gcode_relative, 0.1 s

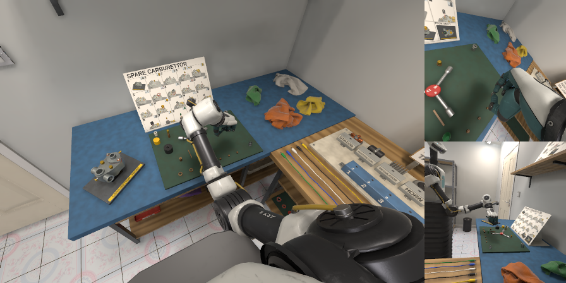R 525 -308 131, 0 0 -100, 39 -92 1, 0, tips 18 34 106, 19 55 108, 7 44 66, -10 42 59, -22 40 53. Base. Head -26 49. Camera 68 -37 694, 58 -28 -76, -43 -90 0

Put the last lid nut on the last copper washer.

G91 G1 X0.0 Y0.0 Z0.0 A0.0 B0.0 C0.0 S0.0
M100 (base) 0.0 0.0 1.7
